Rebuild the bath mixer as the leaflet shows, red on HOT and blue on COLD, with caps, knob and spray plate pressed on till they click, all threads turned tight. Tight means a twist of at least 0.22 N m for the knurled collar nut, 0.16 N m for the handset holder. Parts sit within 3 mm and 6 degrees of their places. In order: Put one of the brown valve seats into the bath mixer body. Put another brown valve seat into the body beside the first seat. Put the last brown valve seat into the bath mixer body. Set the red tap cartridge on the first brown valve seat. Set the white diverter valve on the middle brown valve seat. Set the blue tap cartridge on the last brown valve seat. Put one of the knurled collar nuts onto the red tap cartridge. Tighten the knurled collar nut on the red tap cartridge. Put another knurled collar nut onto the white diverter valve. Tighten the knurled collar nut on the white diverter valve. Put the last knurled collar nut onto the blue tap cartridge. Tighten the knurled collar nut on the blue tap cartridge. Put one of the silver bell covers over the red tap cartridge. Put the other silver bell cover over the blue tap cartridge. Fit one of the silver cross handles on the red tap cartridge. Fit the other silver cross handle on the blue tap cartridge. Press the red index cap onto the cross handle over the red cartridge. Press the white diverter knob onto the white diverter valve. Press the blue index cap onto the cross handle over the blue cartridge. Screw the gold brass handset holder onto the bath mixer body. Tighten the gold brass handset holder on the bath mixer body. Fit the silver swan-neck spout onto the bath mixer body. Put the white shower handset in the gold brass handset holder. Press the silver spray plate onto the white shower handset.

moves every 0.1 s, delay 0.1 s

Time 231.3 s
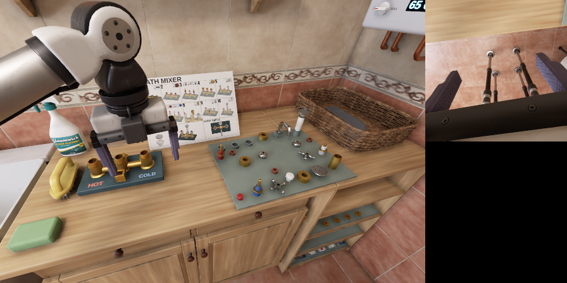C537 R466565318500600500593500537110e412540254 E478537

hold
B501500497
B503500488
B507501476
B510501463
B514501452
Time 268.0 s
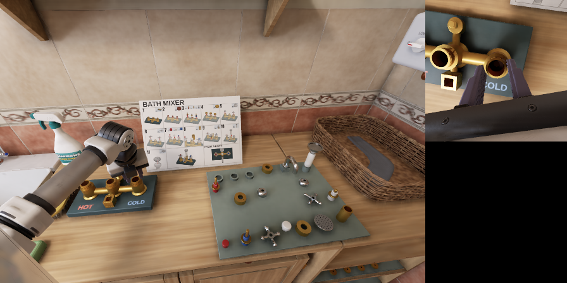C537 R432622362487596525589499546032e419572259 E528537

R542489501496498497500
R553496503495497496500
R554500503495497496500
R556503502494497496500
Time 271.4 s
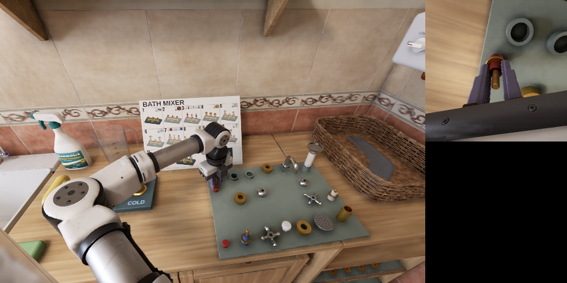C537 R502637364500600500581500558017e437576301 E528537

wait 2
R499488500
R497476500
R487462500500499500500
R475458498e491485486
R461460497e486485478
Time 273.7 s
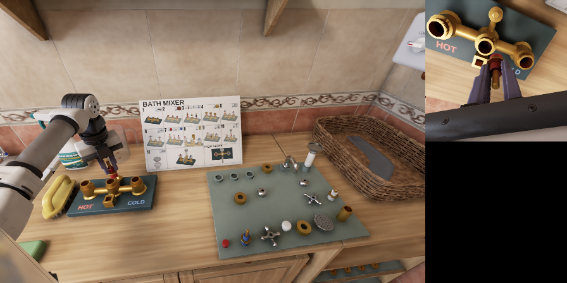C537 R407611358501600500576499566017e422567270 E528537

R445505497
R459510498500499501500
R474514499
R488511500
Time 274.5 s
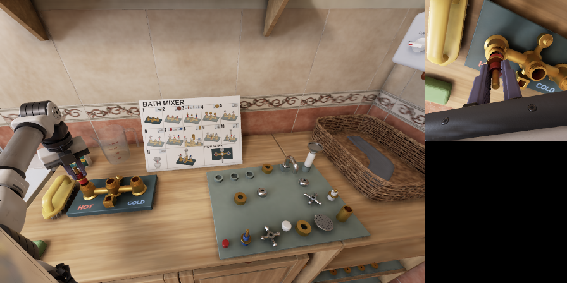C537 R389616357500600500575500567017e423569274 E528537

R501503500
R500505500
R500506500
R500506500
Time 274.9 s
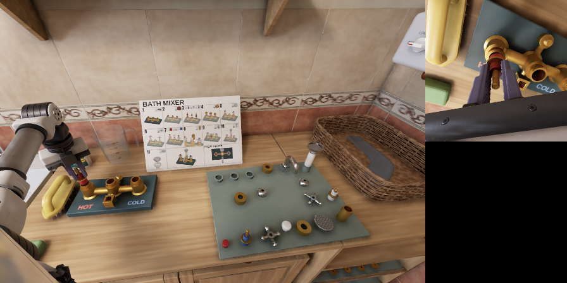C537 R389617357500600500575500567017e423570273 E528537

R500506500
R500506500
R500506500
R500506500
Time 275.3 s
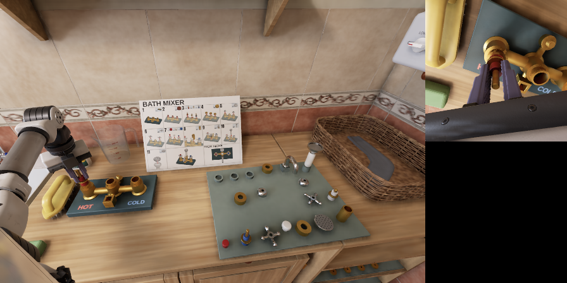C537 R389620357500600500575500567017e422571273 E528537

R500506500
R500506500
R500506500
R500504500
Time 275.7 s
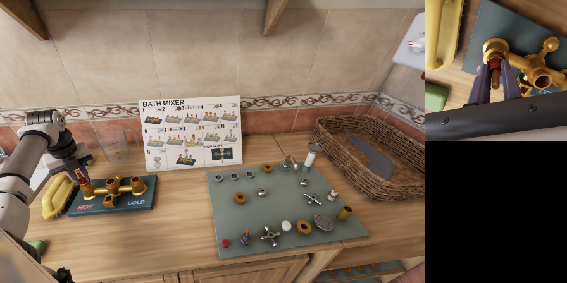C537 R389622357500600500575500567017e422572273 E528537

hold
hold
R501500500500500500510
hold
R500500500
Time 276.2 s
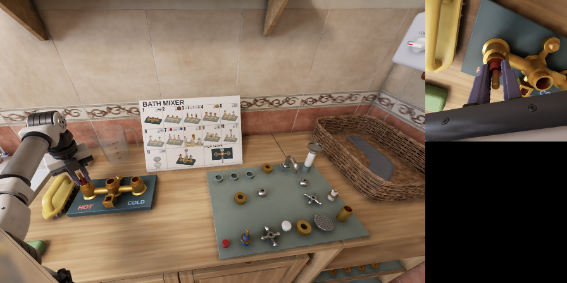C537 R389623357500600500575500567017e422573273 E528537

hold
hold
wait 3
R500488500
R501476500
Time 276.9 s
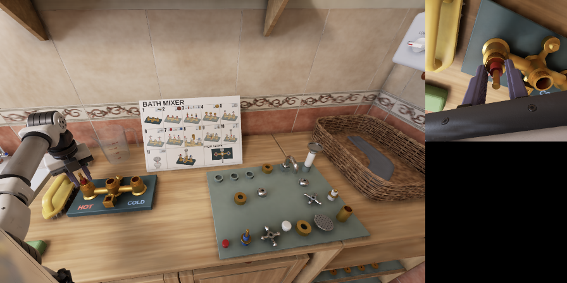C537 R389623357500600500574500567027e422572273 E528537

R509462501
R520459500500500500507
R536468500
R549483499
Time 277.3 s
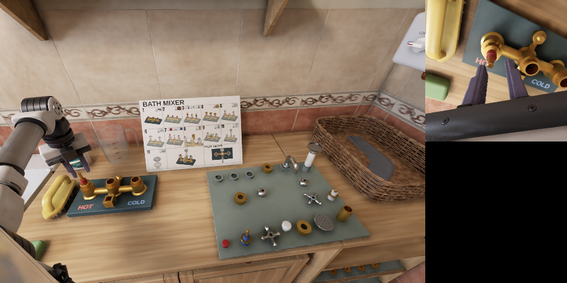C537 R394608357500600500575500567028e423565271 E528537

R558496500
R559502500
R560505500
R559506500e499505499
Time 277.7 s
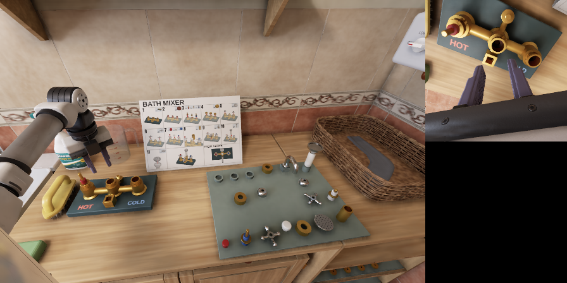C537 R419607357499600500575501567034e422564267 E528537

R559506500e500506503
R560507500
R560506500
R559506499500500499500
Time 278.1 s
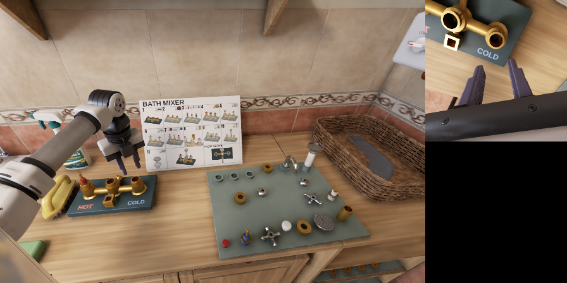C537 R440609356499600500574501567034e422565269 E528537

R559506500
R559506500
R559506500
R559505499
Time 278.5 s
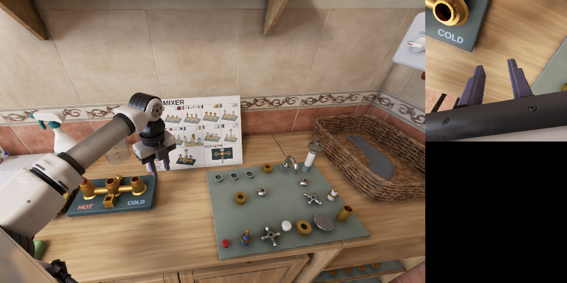C537 R463611356499600500574500567034e425565277 E528537

R559505499
R559505500
R558506500
R558506499
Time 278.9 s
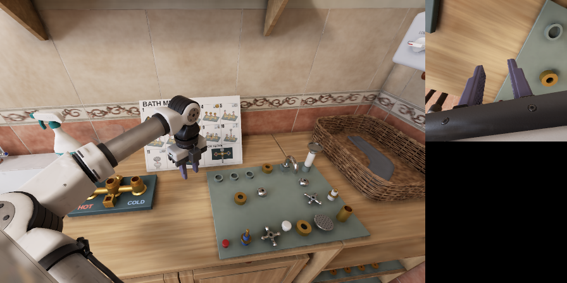C537 R487613356499600500574500567034e430564288 E528537

R559506499
R559506499
R559506500
R559506500
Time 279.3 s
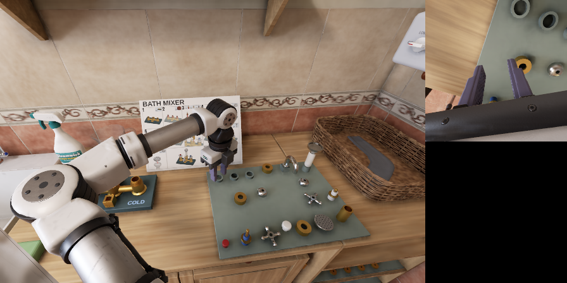C537 R510616355499600500574501567034e440563302 E528537

R559505500
R559505499
R558505499
R558506499
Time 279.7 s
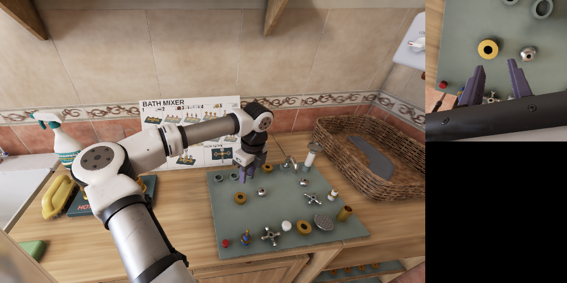C537 R537618355499600500574501567034e455562316 E528537

R558506499
R559506499
R559506499
R559506500
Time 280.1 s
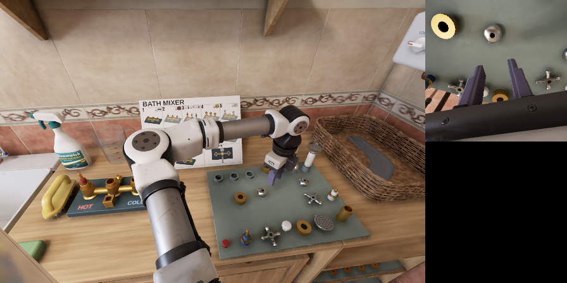C537 R557620355499600500574501567034e474563326 E528537

R559505500
R558506499
R558506499
R558506499
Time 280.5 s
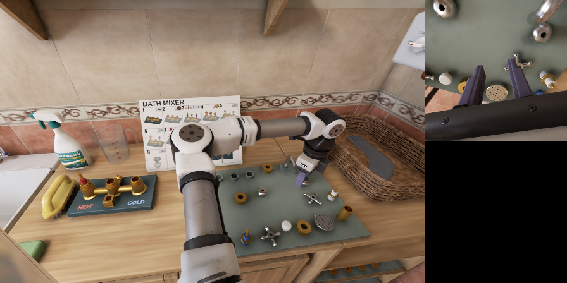C537 R580623355499600499574501567034e496564332 E528537

R558506499
R555506499
R544508500
R529509500
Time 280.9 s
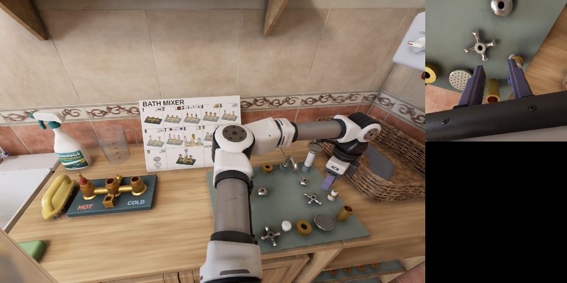C537 R605625354499600499574501567034e517566333 E528537

R513507501
hold
R500500501
R500500500
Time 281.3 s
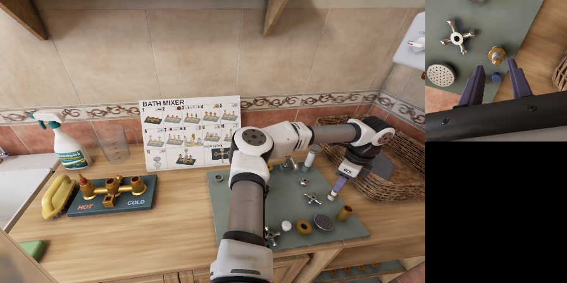C537 R608627354500600500574500567034e521568333 E528537

hold
R500506500
R501517501
R501524501
R500524500
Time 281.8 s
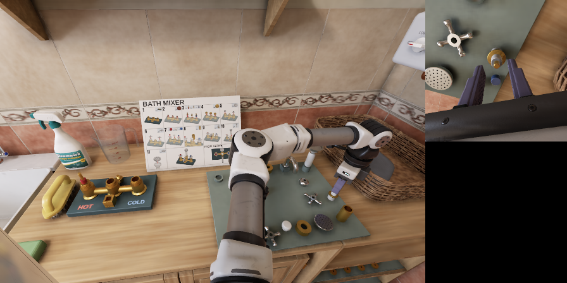C537 R609633355500600500574500567034e521570333 E528537

R500517500
hold
R500502500
hold
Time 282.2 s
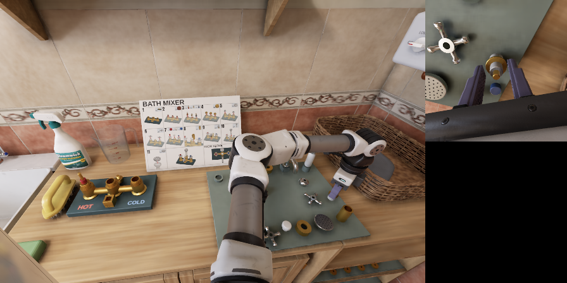C537 R609637355500600500574500567034e521572333 E528537

R500500500500500500466
hold
R500500500
hold
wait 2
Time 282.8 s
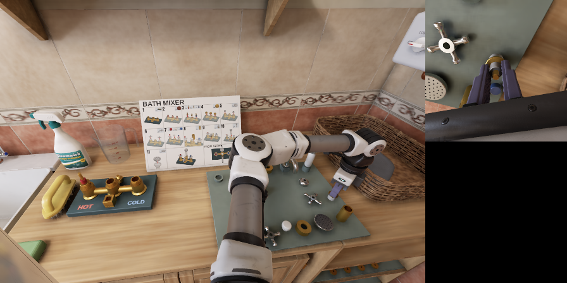C537 R609637355500600500574500567017e521572333 E528537

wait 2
R497488500
R491476500
R474469501
R457473501
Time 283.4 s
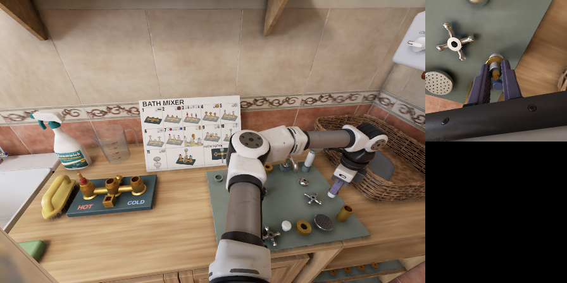C537 R604630355500600500575500567017e516568333 E528537

R444480502
R440486501
R439492501
R438493501
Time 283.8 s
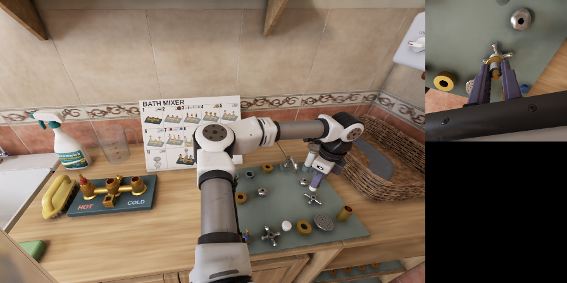C537 R582624355500600500574500567017e494564332 E528537

R438494502
R438494502e444500483
R438494501
R438494501
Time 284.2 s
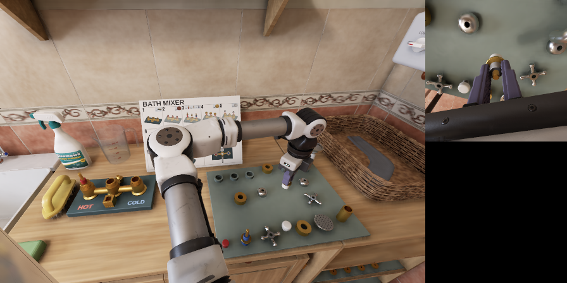C537 R554621356500600500574500567017e471564325 E528537

R438494501
R438494501
R438494501
R439493502
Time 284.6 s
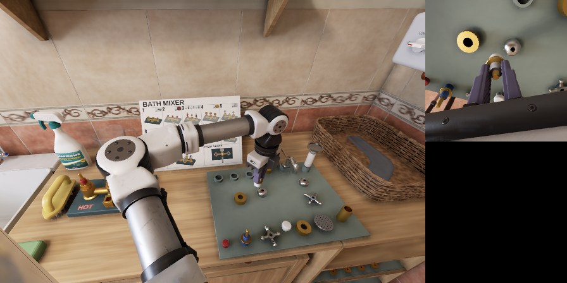C537 R529619356500600500574500567017e452563314 E528537

R439493502
R439494502
R438494501
R438494501
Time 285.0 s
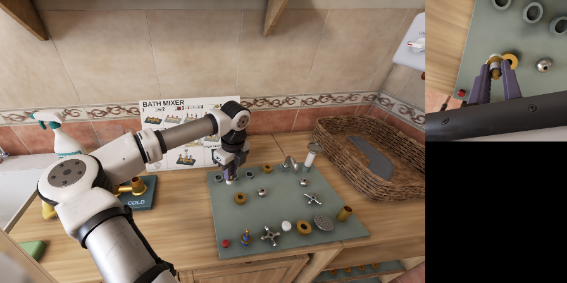C537 R508617357500600500575500567017e438563299 E528537

R438494501
R439494501
R439494501
R439494502
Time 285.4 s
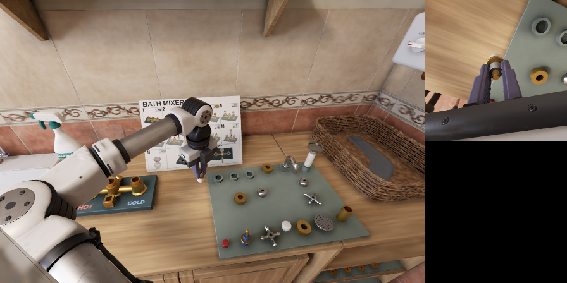C537 R480614357500600500575500567017e429564285 E528537

R438494502
R438494501
R438494501
R439494501
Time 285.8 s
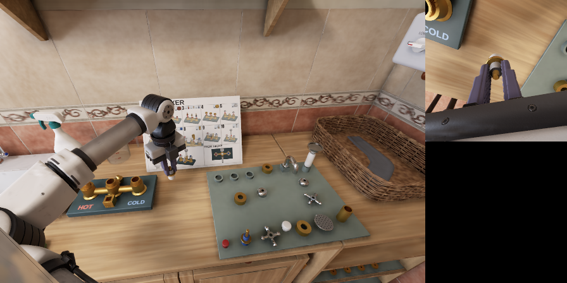C537 R459612358500600500575500567017e424565275 E528537

R439494501
R439494501
R438494501
R438496501
